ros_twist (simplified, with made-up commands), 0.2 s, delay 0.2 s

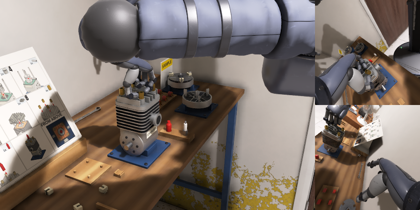R 600 -326 1092, 0 0 -100, 48 88 0, 96, tips 15 -12 123, 24 104 125, 7 106 125, -10 40 66, -21 39 59. L 447 11 1001, 0 -1 -100, 47 88 -1, 14, tips 18 -27 107, 17 -67 108, 6 -43 72, -10 -40 62, -21 -40 56. Base. Camera 176 841 1380, 24 -88 -42, -97 -25 -1

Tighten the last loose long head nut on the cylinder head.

right_twist: {linear: {x: 0.000, y: 0.000, z: 0.000}, angular: {x: 0.00, y: 0.00, z: 0.00}}
right_gripper: {position: 0.096}
right_thumb: {thumb_x: 0.000, thumb_y: 0.000, thumb_z: 0.000}
right_index: {index_x: 0.000, index_y: 0.000, index_z: 0.000}
right_middle: {middle_x: 0.000, middle_y: 0.000, middle_z: 0.000}
right_ring: {ring_x: 0.000, ring_y: 0.000, ring_z: 0.000}
right_little: {little_x: 0.000, little_y: 0.000, little_z: 0.000}
left_twist: {linear: {x: 0.006, y: -0.009, z: 0.046}, angular: {x: 0.00, y: 0.00, z: 0.09}}
left_gripper: {position: 0.012}
left_thumb: {thumb_x: 0.000, thumb_y: 0.000, thumb_z: 0.000}
left_index: {index_x: 0.000, index_y: 0.000, index_z: 0.000}
left_middle: {middle_x: 0.000, middle_y: 0.000, middle_z: 0.000}
left_ring: {ring_x: 0.000, ring_y: 0.000, ring_z: 0.007}
left_little: {little_x: 0.000, little_y: 0.000, little_z: 0.000}
cmd_vel: {linear: {x: 0.000, y: 0.000}, angular: {z: 0.00}}
